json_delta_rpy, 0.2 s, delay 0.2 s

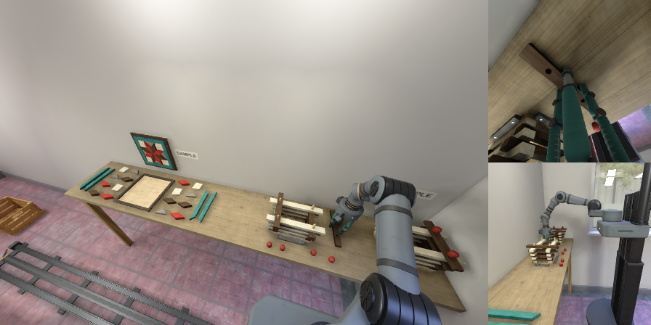R 615 -178 16, 0 0 -100, 1 -100 0, 47. Base. Camera 22 192 868, 74 21 -64, 27 -96 0

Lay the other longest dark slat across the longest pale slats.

{"arm": {"position": {"x": 0.1, "y": -0.1, "z": -0.6}, "grip": 0.25}}
